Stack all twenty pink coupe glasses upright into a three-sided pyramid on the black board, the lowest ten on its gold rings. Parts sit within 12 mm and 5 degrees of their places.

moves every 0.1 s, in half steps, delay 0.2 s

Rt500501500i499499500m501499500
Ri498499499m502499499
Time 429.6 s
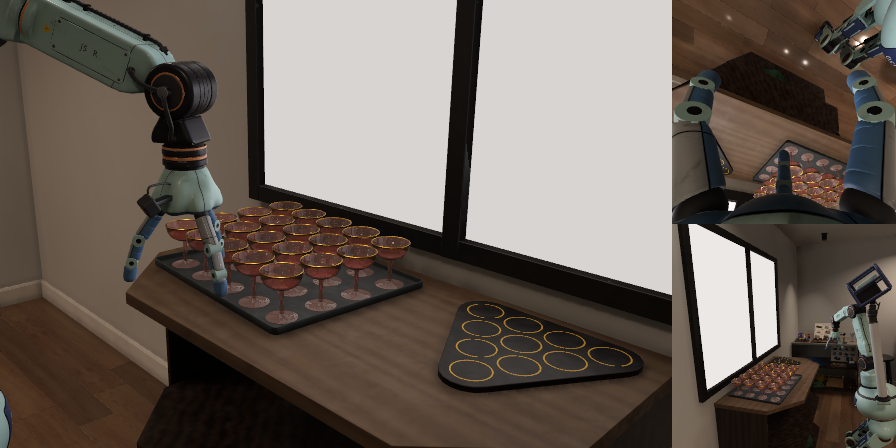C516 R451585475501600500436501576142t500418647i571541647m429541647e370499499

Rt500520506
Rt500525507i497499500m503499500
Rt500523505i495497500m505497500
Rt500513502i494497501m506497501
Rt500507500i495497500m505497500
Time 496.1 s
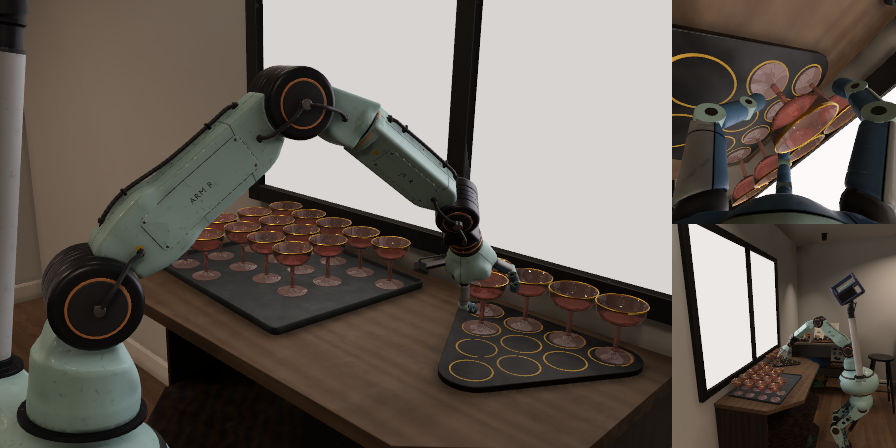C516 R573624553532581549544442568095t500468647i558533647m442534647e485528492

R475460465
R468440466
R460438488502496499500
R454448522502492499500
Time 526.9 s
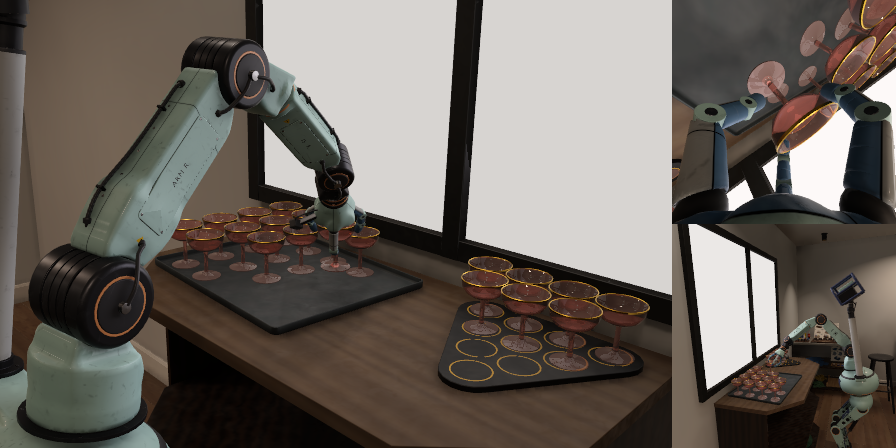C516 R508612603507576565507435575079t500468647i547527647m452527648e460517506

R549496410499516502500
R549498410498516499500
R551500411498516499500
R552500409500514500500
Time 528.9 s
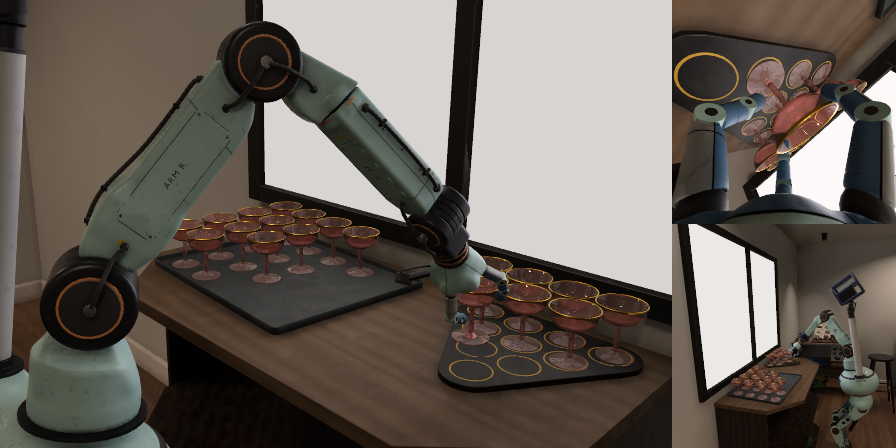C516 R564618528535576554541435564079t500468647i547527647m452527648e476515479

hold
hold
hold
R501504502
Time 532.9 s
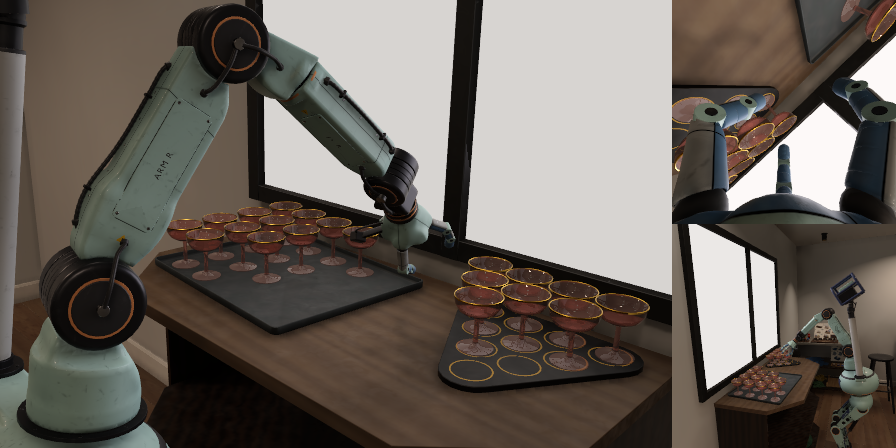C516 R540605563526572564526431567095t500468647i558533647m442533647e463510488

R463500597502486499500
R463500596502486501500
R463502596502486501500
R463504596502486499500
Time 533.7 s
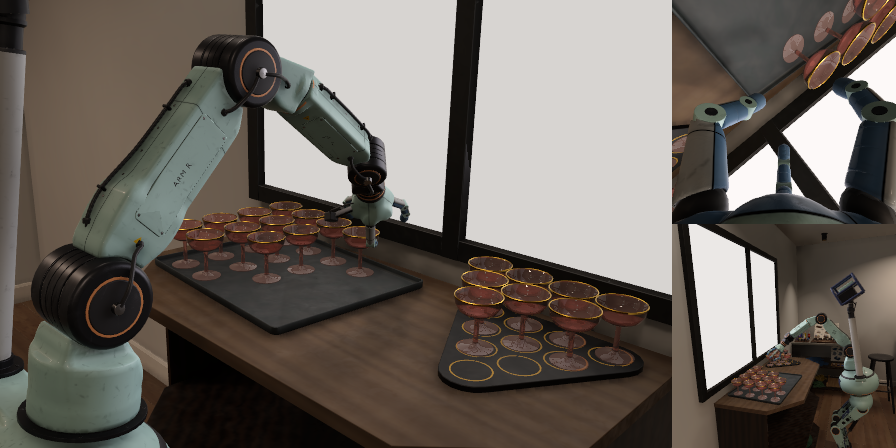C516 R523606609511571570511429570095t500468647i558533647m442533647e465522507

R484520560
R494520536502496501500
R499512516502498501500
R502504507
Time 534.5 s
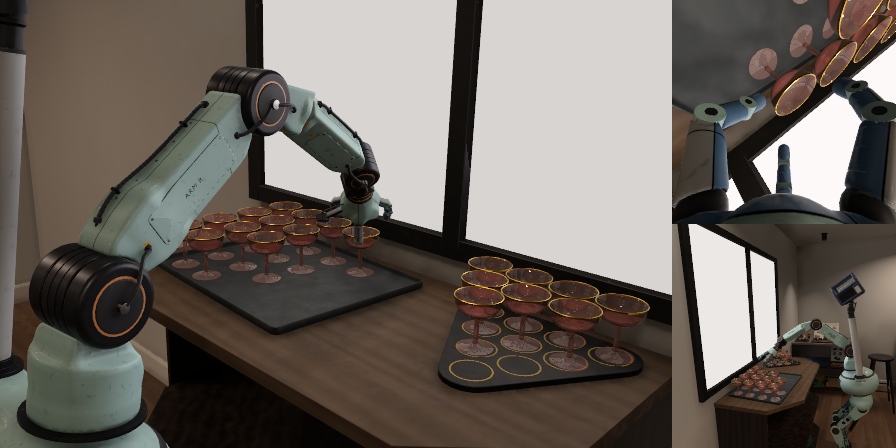C516 R519612624507570571507429570095t500468647i558533647m442533647e467530516

R500510506
R500522513
R501536519
R503546526
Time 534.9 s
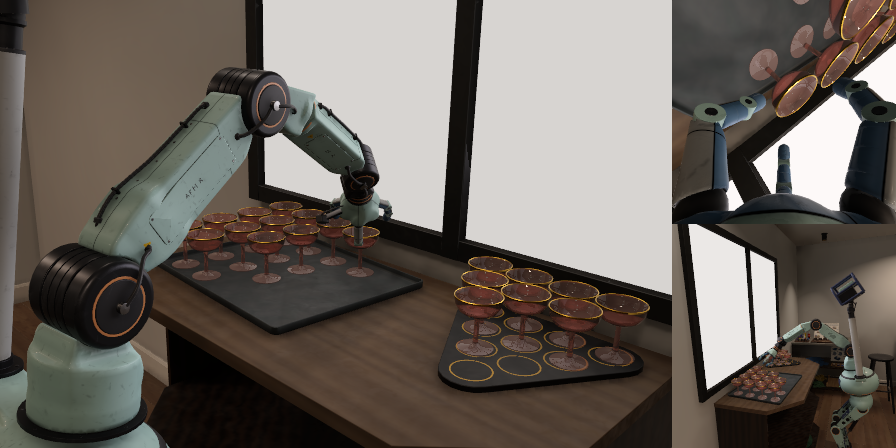C516 R519615625507570571507429570095t500468647i558533647m442533647e467532517

R503548532
R503542532
R502530528
R500520521
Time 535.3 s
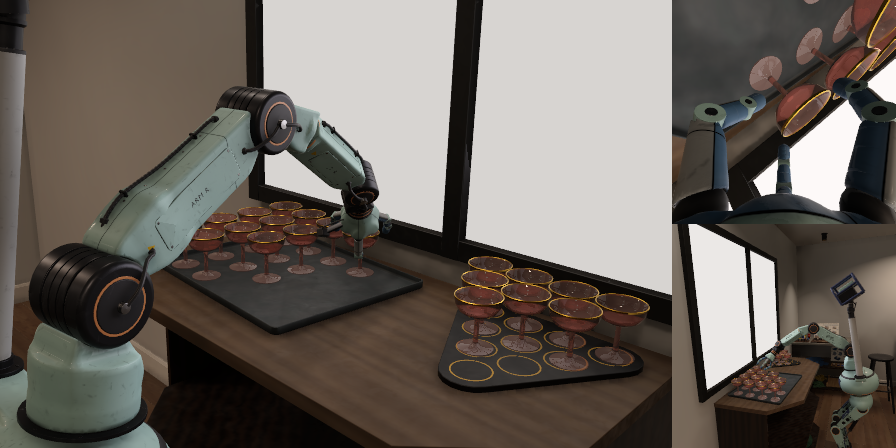C516 R519624631507570571507429570095t500468647i558533647m442533647e470541523

R500510513
R502504507
hold
hold
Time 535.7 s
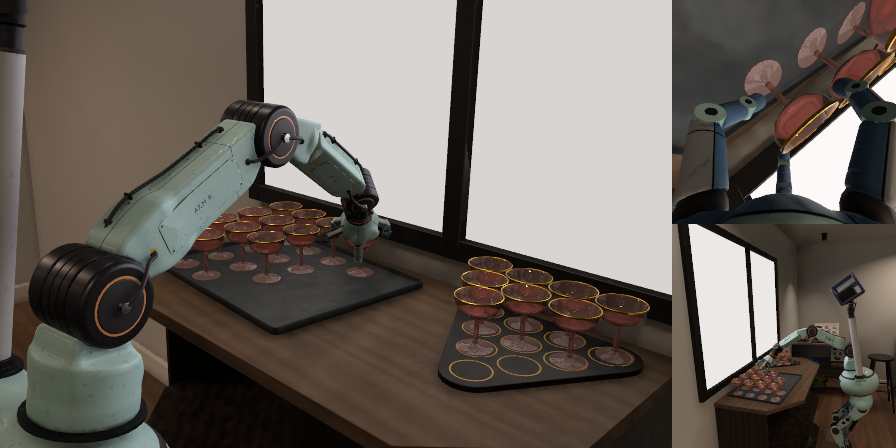C516 R520627634507570571507429570095t500468647i558533647m442533647e470545526

hold
Ri494496501m506497501
hold
Ri494496501m506497501
Ri494497501m506496501
Ri495497500m505497500
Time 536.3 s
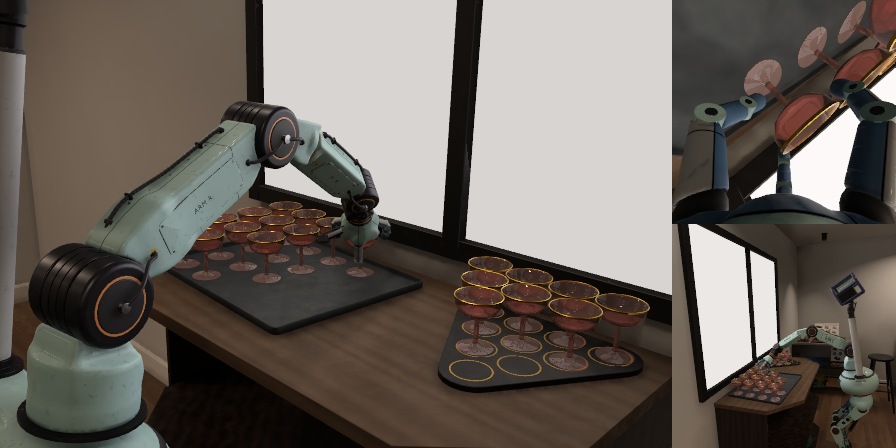C516 R520627634507570571507428570087t500468647i553530648m447531648e470545526

Ri496498500m504497500
Ri497499500m503498500
Ri496498500m503498500
Ri495498500m504498500
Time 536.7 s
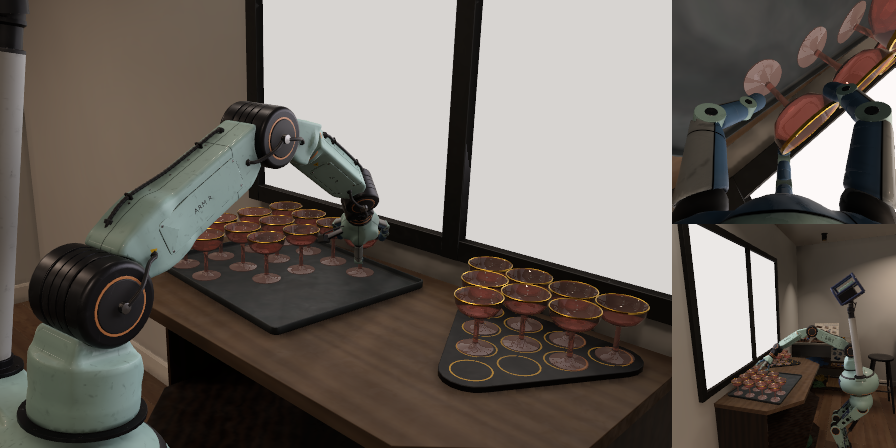C516 R520627634507570571507428570079t500468647i548527648m452527648e470545526

Ri495498500m505498500
Ri494498500
Rm506499500
Ri493499500m507499500
R500494500
R500486500
R499472496
R501460488
R506448473500498500500
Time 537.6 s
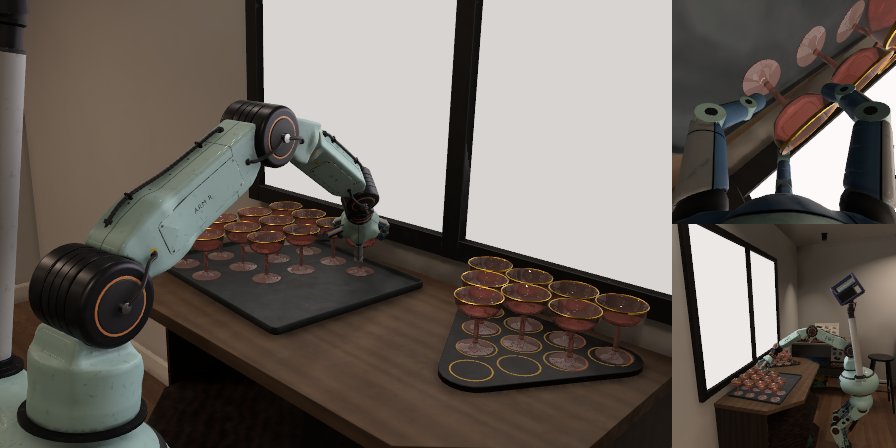C516 R520625634507570571507429570079t500468647i548527648m452527648e470543525

R511448457
R516454438500498500500
R519466420
R521478408
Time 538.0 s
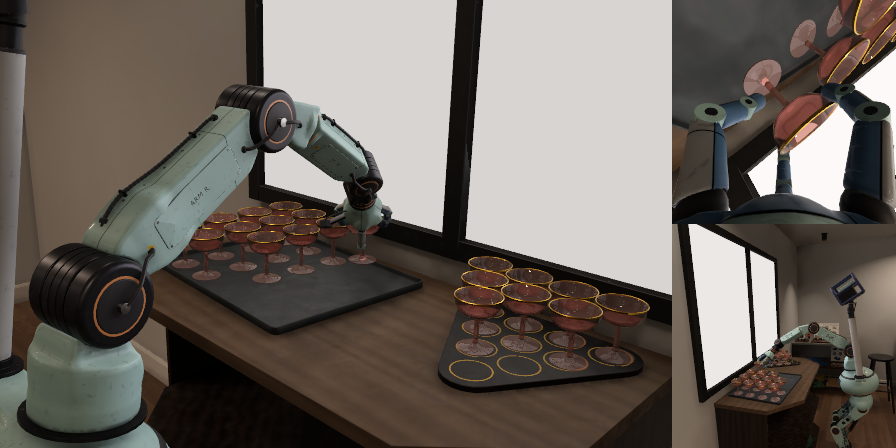C516 R521614627507570571506428570079t500468647i548527648m452527648e469533518

R521488400
R522496398498502499500
R522502398498504501500
R520506397499504502500
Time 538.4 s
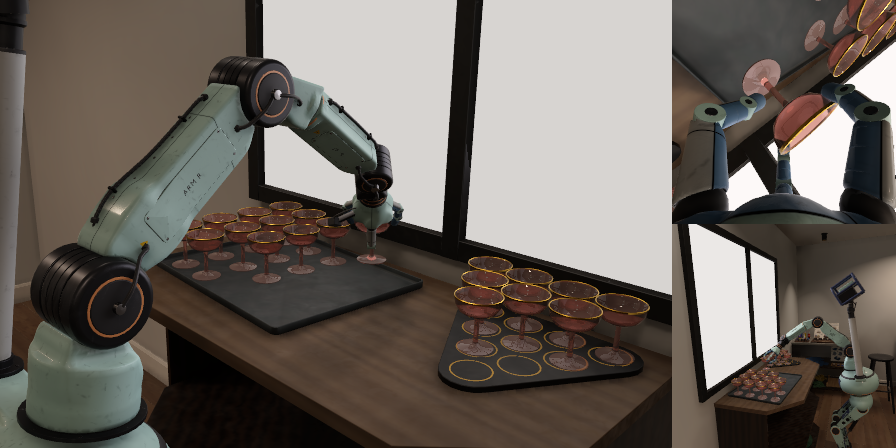C516 R526610606507570571506428569079t500468647i547527648m452527648e469523506

R522508398500504500500
R522508398498504499500
R522508398498504501500
R522508398499504502500
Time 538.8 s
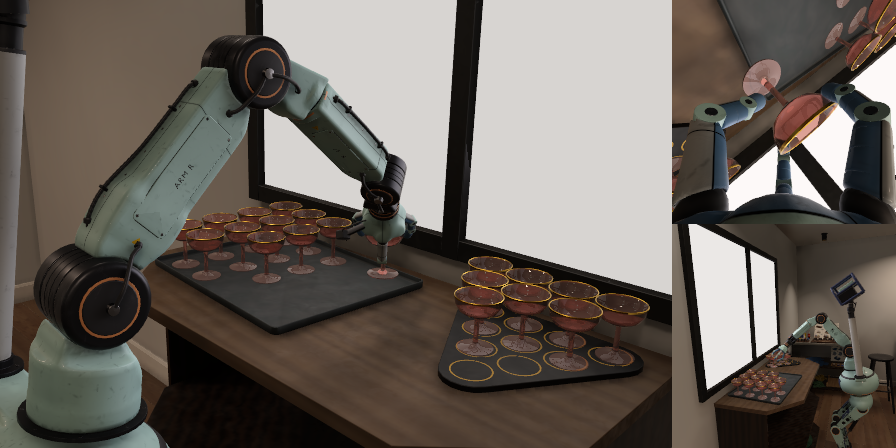C516 R532611581510570571508428569079t500468647i547527648m452527648e468516496

R524506399500504500500
R525502401500504500500
R525502401498504499500
R527500400
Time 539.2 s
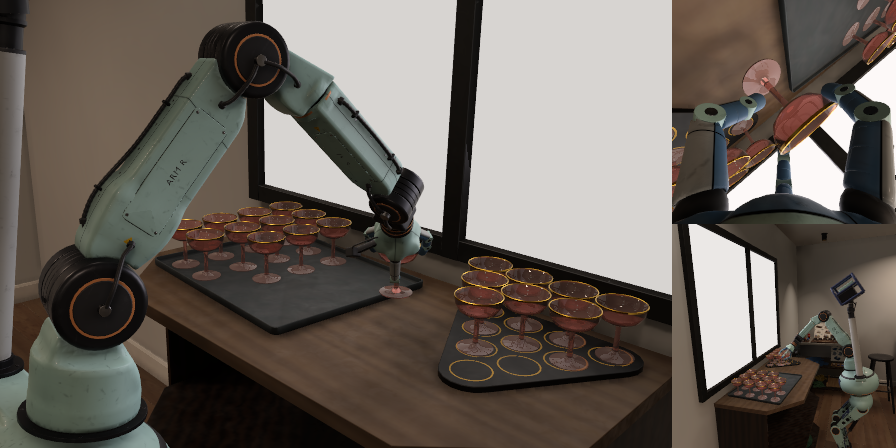C516 R536612562512570571510428569079t500468647i547527648m452527648e469513487

R529498400499502502500
R529498402499504502500
R531496403
R535494404498504499500
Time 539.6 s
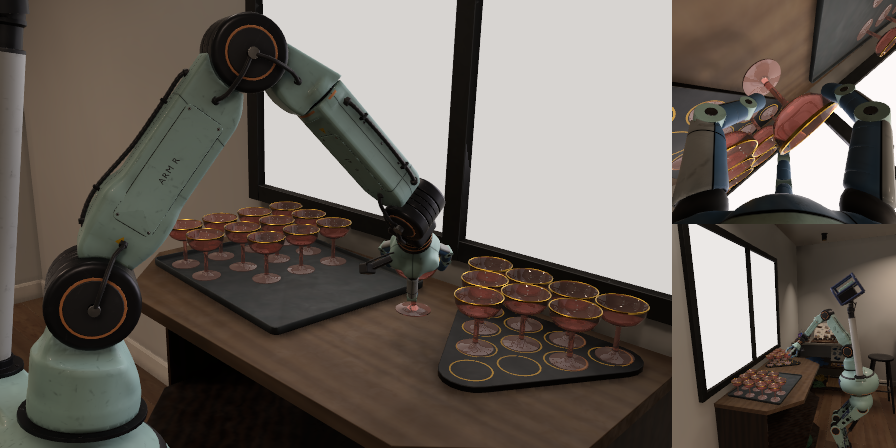C516 R543612537513570570513429569079t500468647i547527648m452527648e471511479

R540496406
R547498412500504500500
R555502418500506500500
R565506434500506500500
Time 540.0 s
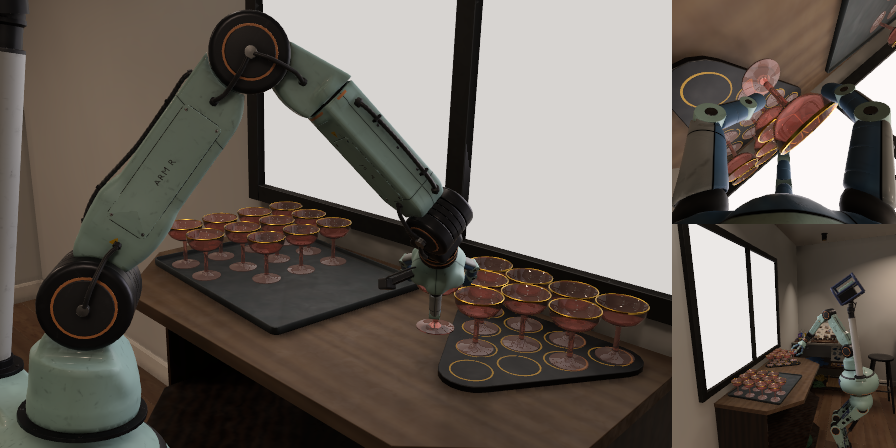C516 R552611516515570569514429569079t500468647i547527648m452527648e475512471

R575510451500508500500
R580516476500510500500
R581520493500508500500
R572522509499508498500
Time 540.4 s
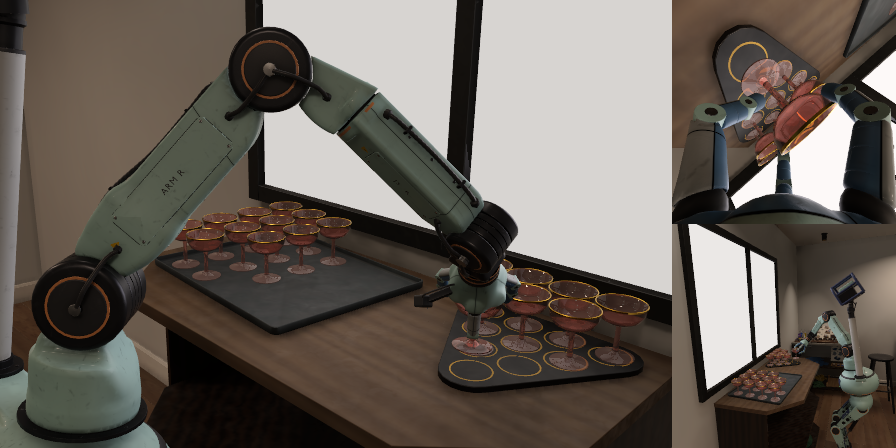C516 R568613505519570569518429568079t500468647i547527648m452527648e485520467

R559520519499508498500
R541514523
R523510519
R511506512
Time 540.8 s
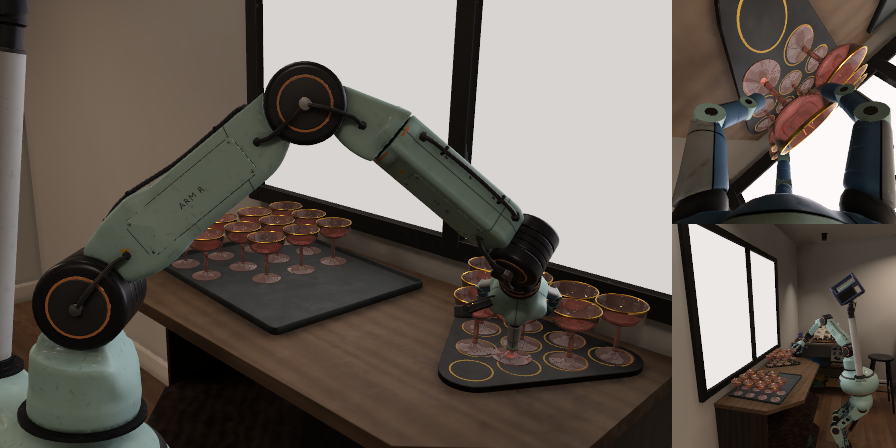C516 R580617507521571567521429568079t500468647i547527648m452527648e493528467

R505502506
R501500502
hold
hold
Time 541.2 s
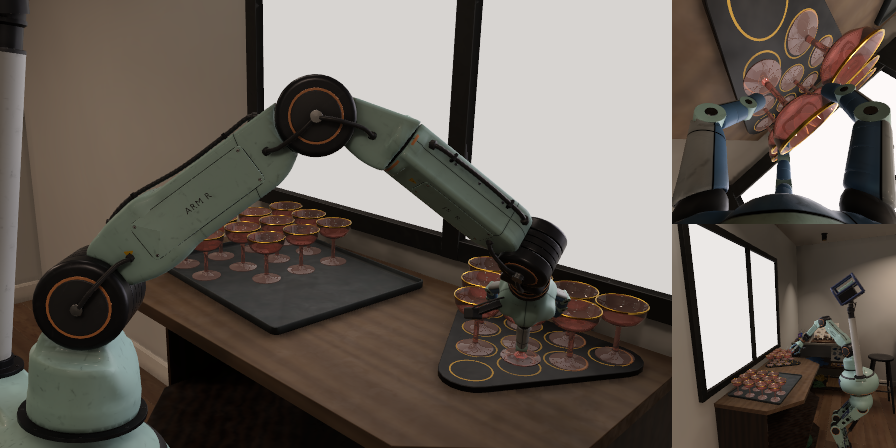C516 R583619509522571567521429568079t500468647i547527648m452527648e494530468

R499504502
R500508506
R503516509
R505520512
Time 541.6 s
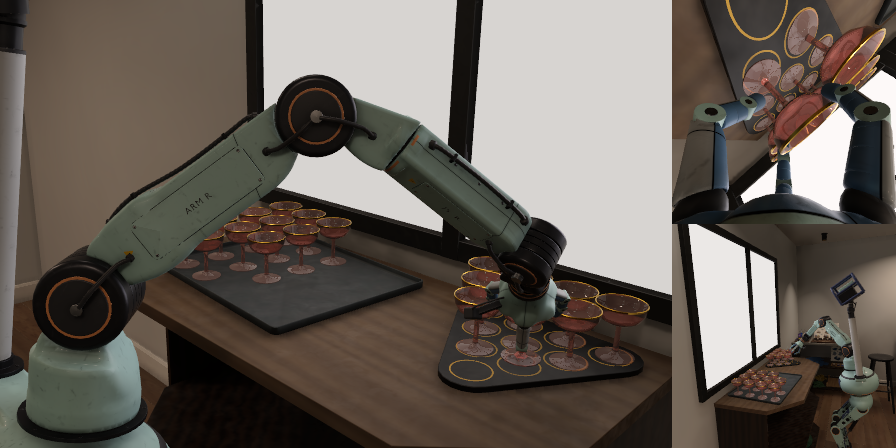C516 R583619510522571567521429568079t500468647i547527648m452527648e494530469

R503520509
R502518507
R501514504502502501500
R499508502
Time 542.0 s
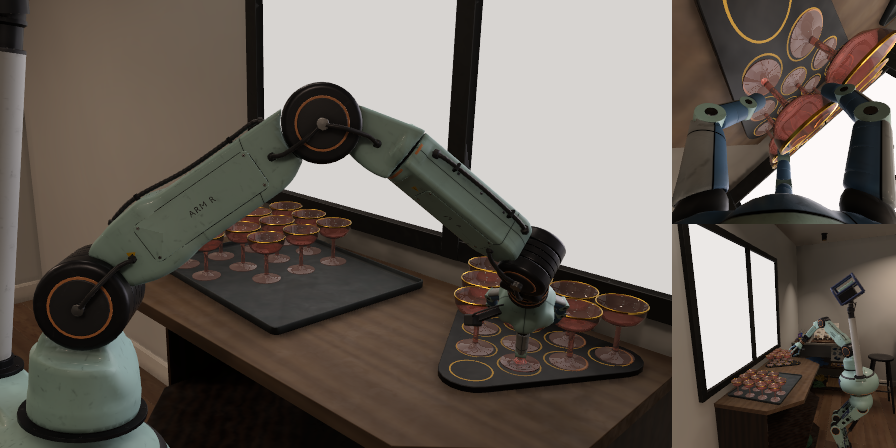C516 R584624512522571567521429568079t500468647i547527648m452527648e496533469

hold
hold
hold
Ri506503500m494504500
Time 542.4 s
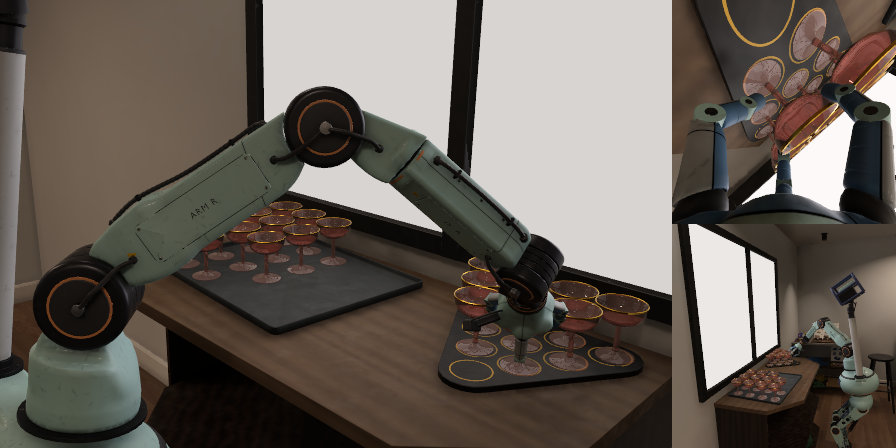C516 R584625512523570568522429567079t500468647i547527648m452527648e497533470

hold
Ri506504499m494504499
Ri504503499m494503499
Ri501501499m497501499
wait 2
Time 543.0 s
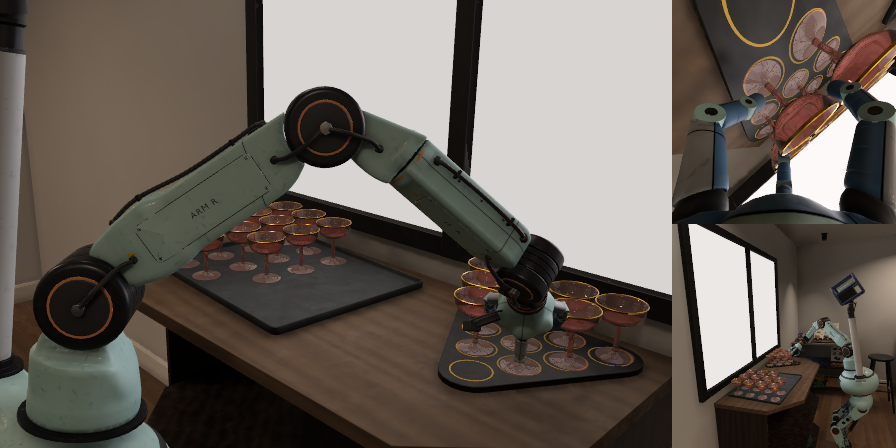C516 R584625512522570568522429567089t500468647i554531647m445532647e497533470

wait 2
R496494486
R491484472
R486464463
R480448461
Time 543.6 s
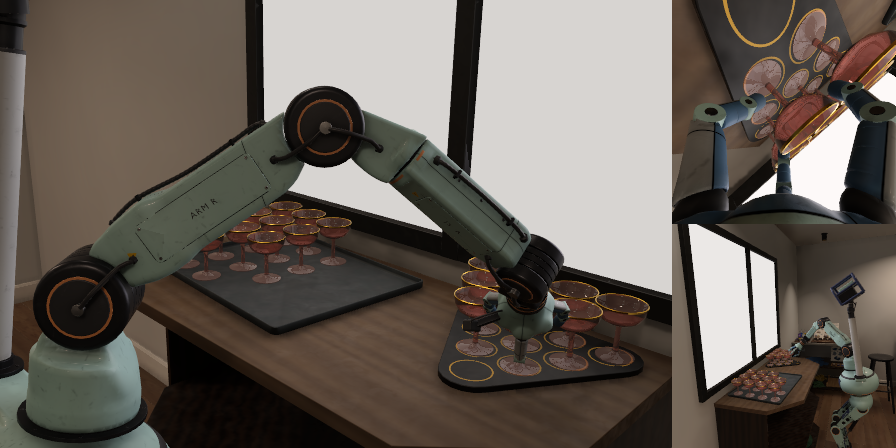C516 R583623509523570568522429567089t500468647i553531647m445532647e496532468

R470442483498498499500
R455446512
R439456543498498501500
R431466563495498503500
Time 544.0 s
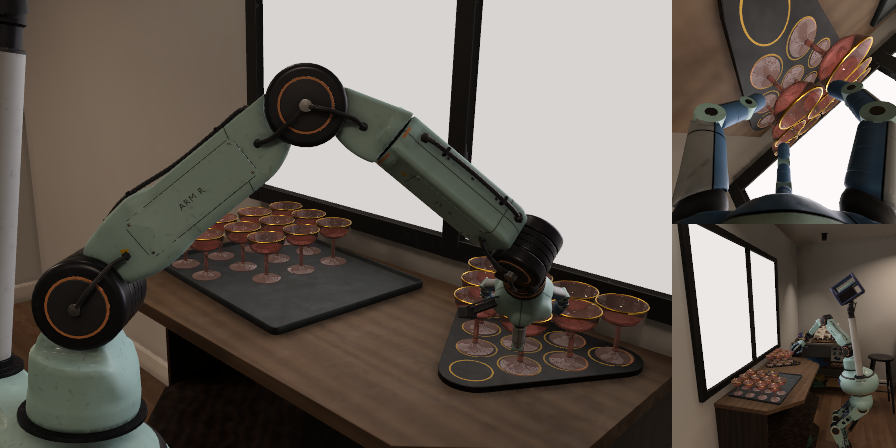C516 R576612506523570567521429567089t500468647i553531647m445532647e487522467

R430474575493498502500
R431482578493498502500
R433486580493498504500
R434488583493498504500
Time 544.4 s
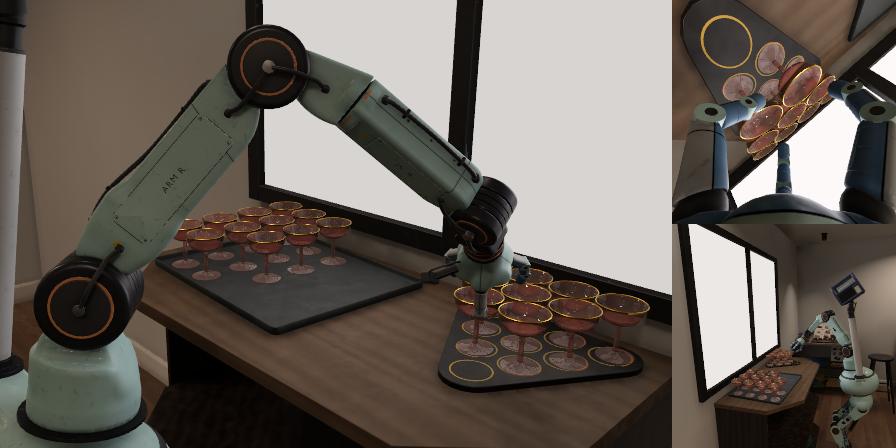C516 R562606519522573565521432570089t500468647i553531647m445532647e474513474

R435488585493500502500
R435490585493500502500
R438492584495498503500
R438494584495498503500
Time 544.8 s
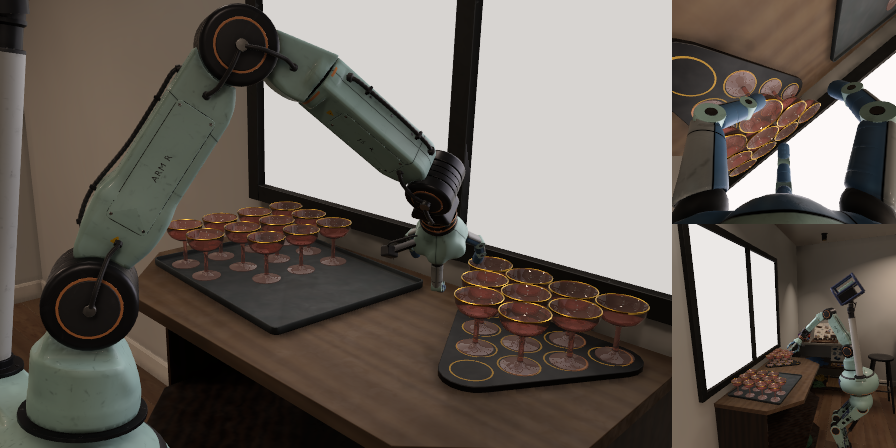C516 R548604537520577561522436574089t500468647i553531647m445532647e464508480

R436494583495498503500
R433496585495496503500
R434496583495496503500
R434496583498496501500
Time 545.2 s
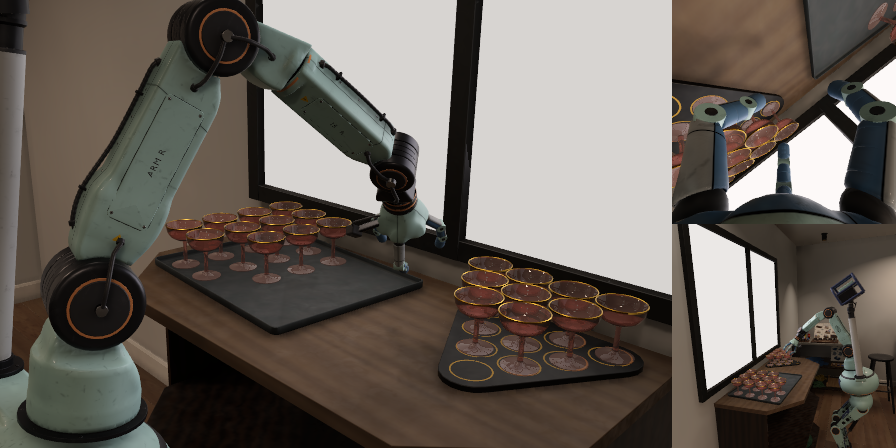C516 R534602556518580558522440576089t500468647i553531647m445532647e458506484

R434498583498496501500
R434500583498494501500
R434500583500494500500
R432500582502496501500
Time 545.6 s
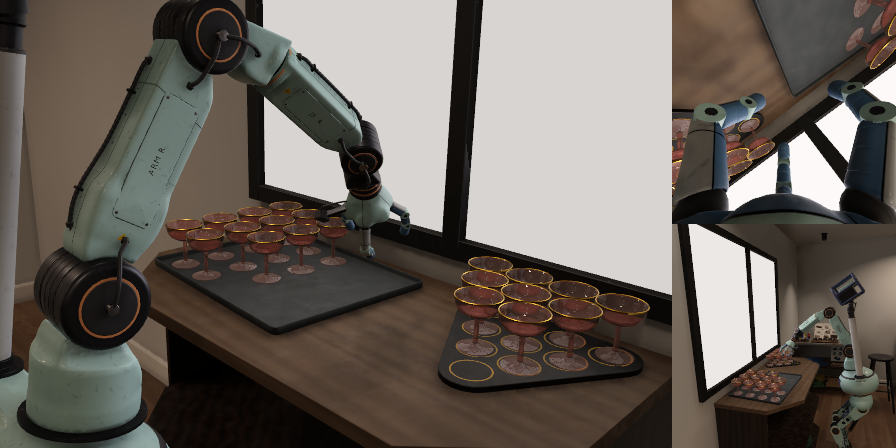C516 R519602574516582556521442579089t500468647i553531647m445532647e454506490

R433502580502496501500
R434504583500494500500
R433506585500494500500
R436506583
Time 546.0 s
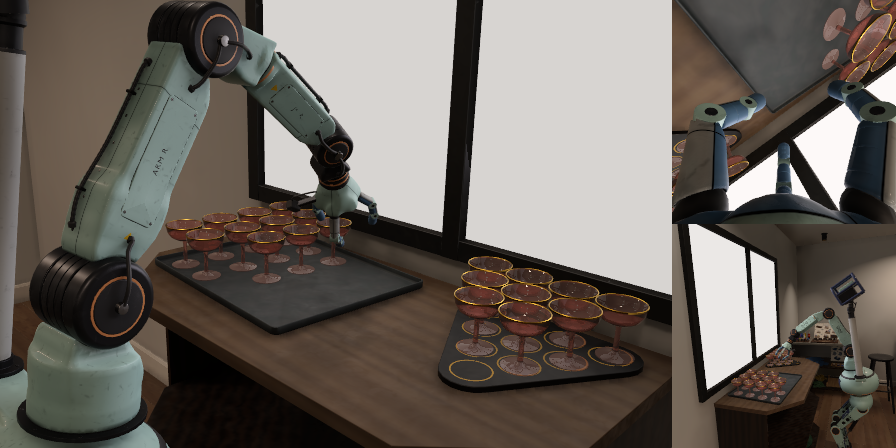C516 R504603592514582556518442580089t500468647i553531647m445532647e451508497

R435508585502496501500
R438512584
R445520582
R452524578502498501500
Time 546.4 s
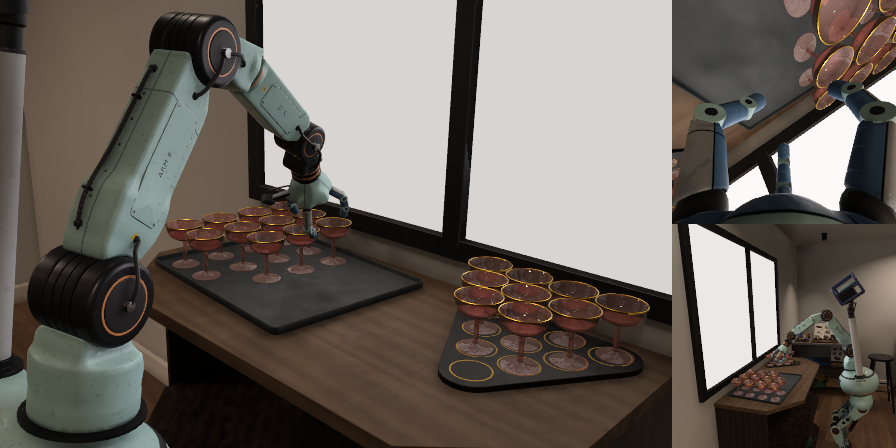C516 R490604611512582556516442580089t500468647i553531647m445532647e449513507

R470524558
R485522535
R495514517
R500504506
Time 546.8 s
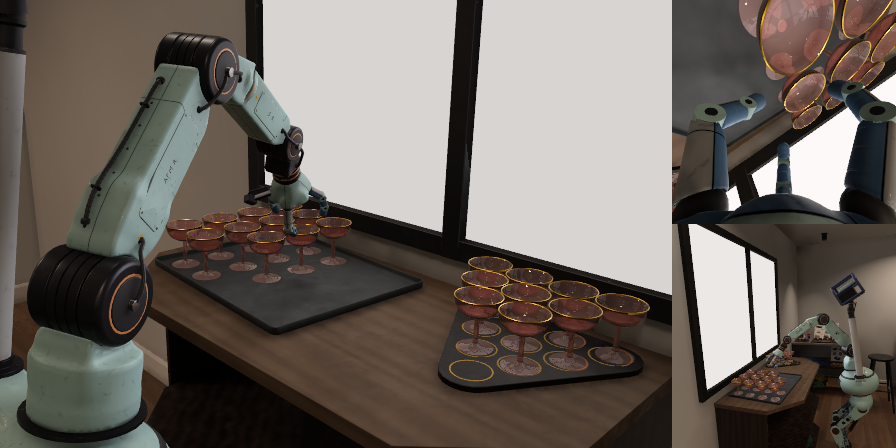C516 R481609626511582557515442580089t500468647i553531647m445532647e448520517

hold
hold
R501510504
R503522511
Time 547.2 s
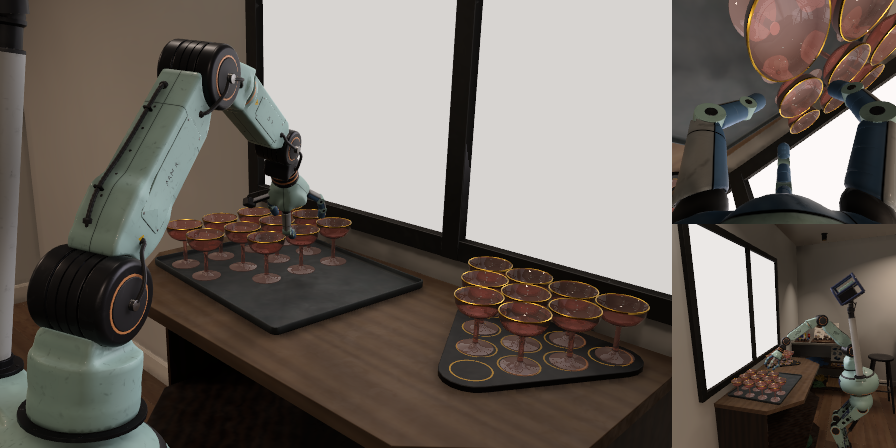C516 R481611627511581557515442580089t500468647i553531647m445532647e448521517

R504536522
R504546528
R505548533
R505544533
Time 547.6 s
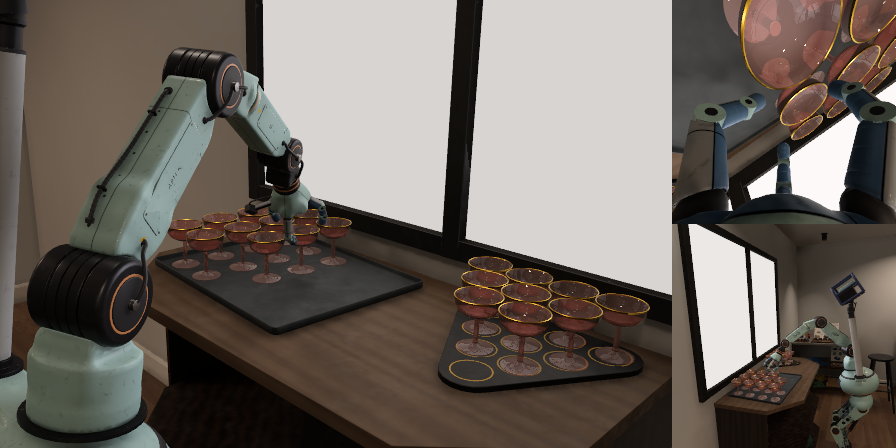C516 R482619632511581557515442580089t500468647i553531647m445532647e450526523

R505532526
R503520520
R500510513
R502504507
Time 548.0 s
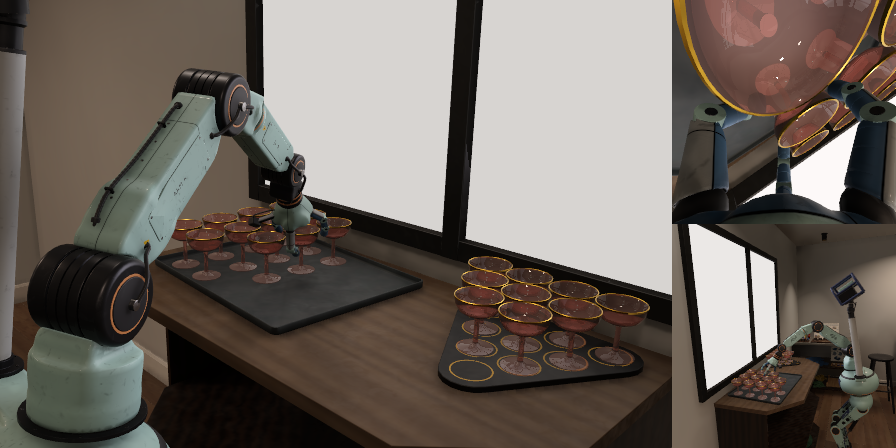C516 R482625638511581557515442580089t500468647i553531647m445532647e451534528

R501502502
hold
hold
Ri494496501m506497501
hold
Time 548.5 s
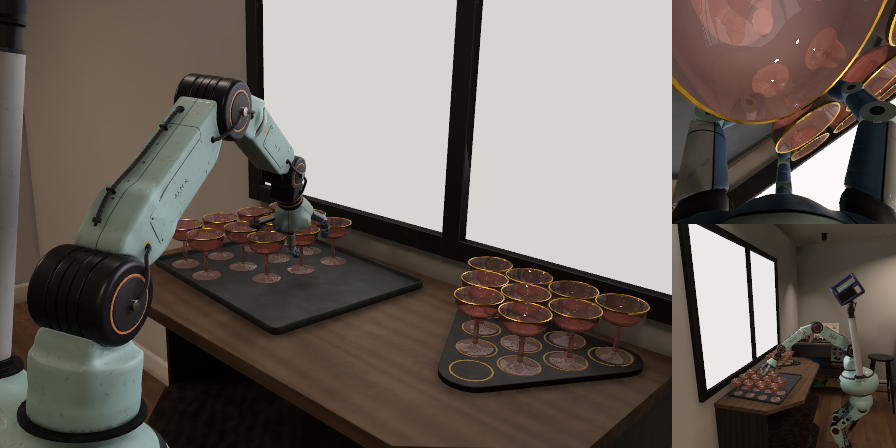C516 R483626638511581557515442580089t500468647i553531647m445532647e451535529

Ri494496501m506497501
Ri496498500m505497500
Ri496498500m504498500
Ri495499500m504498500
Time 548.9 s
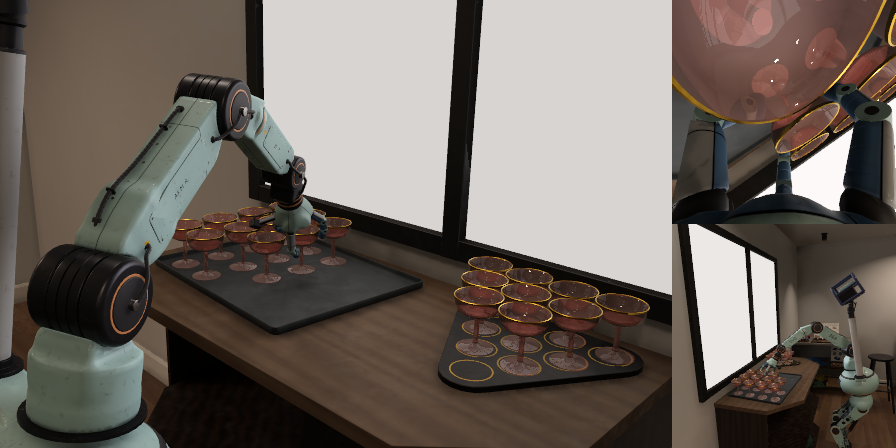C516 R483626638511581557515442580080t500468647i547527648m451528648e451535529

Ri495499500m506498500
Ri494499500m507497500
Rm507498500
Ri494499500m507498500
Ri493499500m508499500
hold
R500498500
R500492500
R500484500
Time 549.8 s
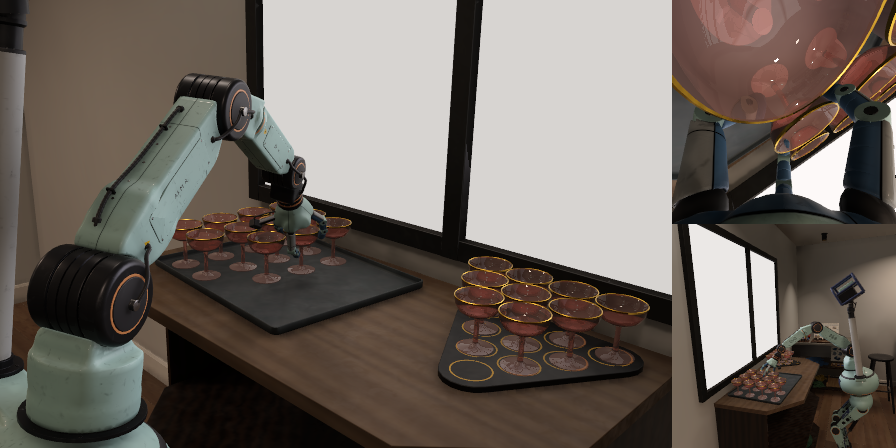C516 R483626638511581557515442580079t500468647i547527648m452527647e451535529

R499470496
R501458488
R508450471500498500500
R517452455500496500500
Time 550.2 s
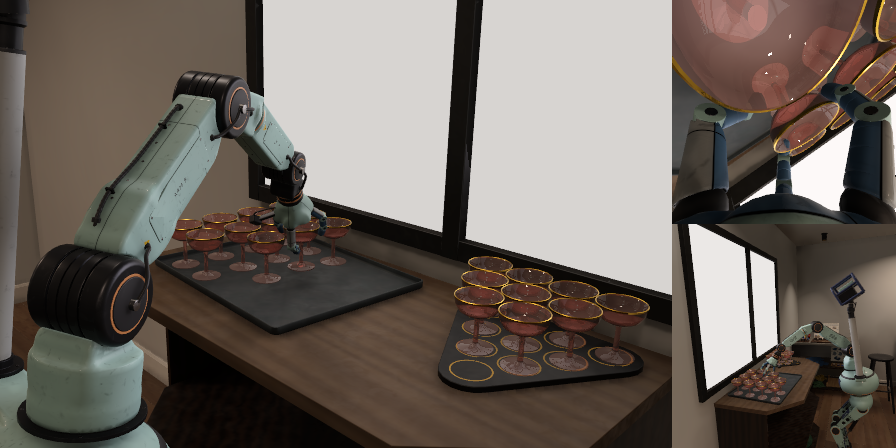C516 R483621637511581557515442580079t500468647i547527648m452527648e451531527

R527458435
R537470417
R540480406499502502500
R541486404499506502500
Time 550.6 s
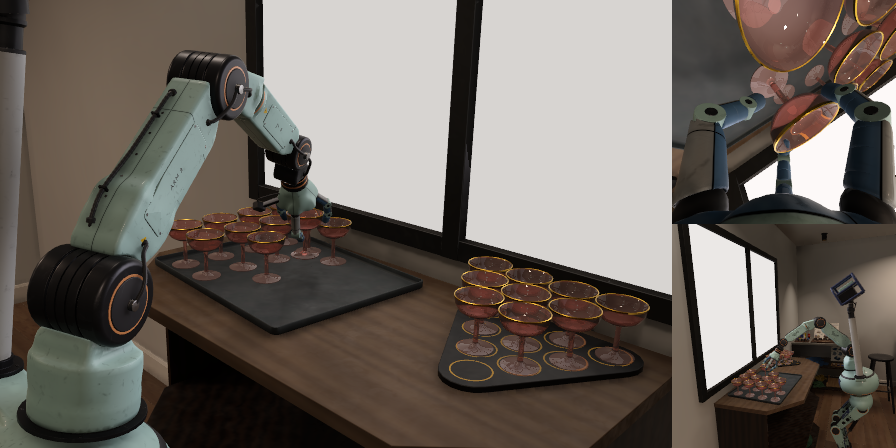C516 R488611623510581558513441580079t500468647i547527648m452527648e452521516

R543490402498508499500
R543492402498508499500
R544494400498508499500
R544496400498510499500
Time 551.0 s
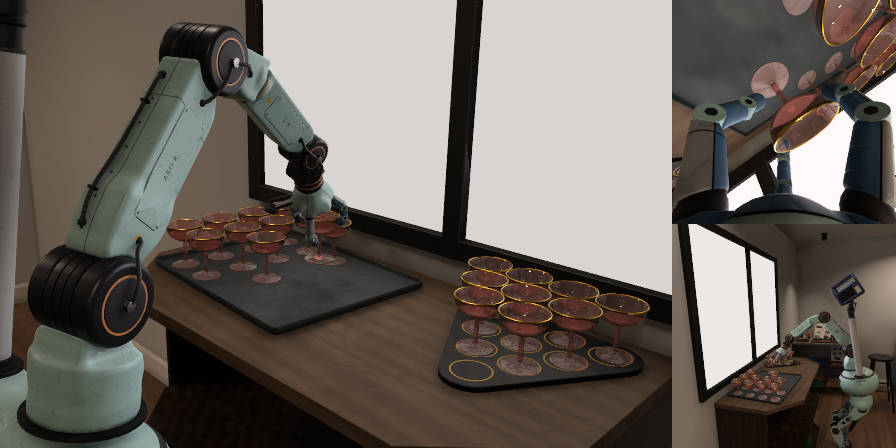C516 R497609605513581557517441579079t500468647i547527648m452527648e452512502

R541498402499510502500
R540498399499510502500
R540498399498512499500
R541498397498512499500
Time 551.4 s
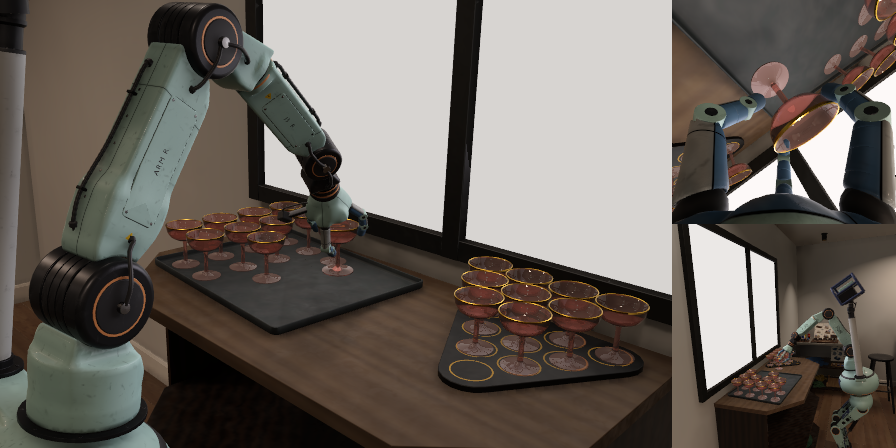C516 R507608580517581556523441577079t500468647i547527648m452527648e451506491

R538500399498512499500
R536500400498512499500
R534502398498512499500
R534502398500512500500
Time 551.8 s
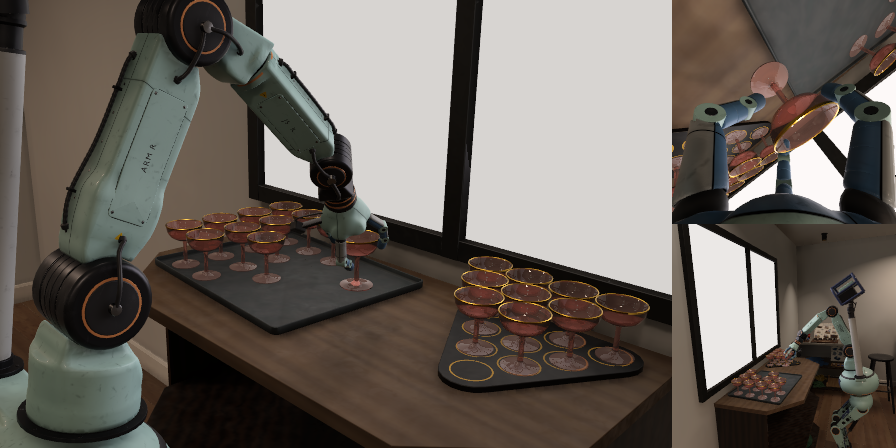C516 R515607561521581554529441576079t500468647i547527648m452527648e449502482

R538504399500512500500
R540506399498514499500
R545508403498514499500
R550512408498514501500
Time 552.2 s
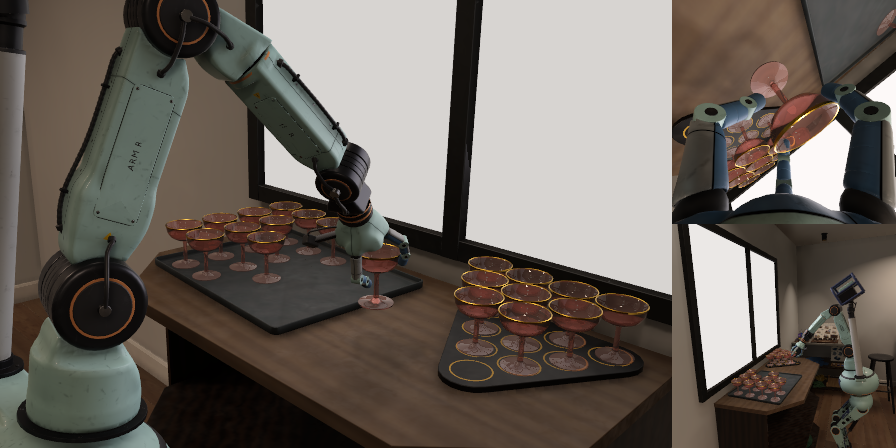C516 R524608535527581552537441572079t500468647i547527648m452527648e447500476

R561516414498514501500
R569518420498514499500
R574520432500512500500
R575522443500512500500
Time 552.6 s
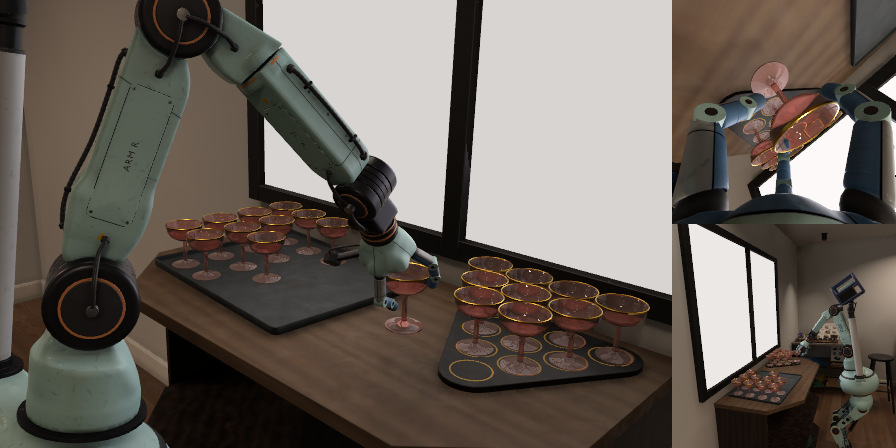C516 R537611516532581549544442568079t500468647i547527648m452527648e454502474

R573522459499510498500
R561520476499508498500
R545516490498506499500
R529512500500504500500
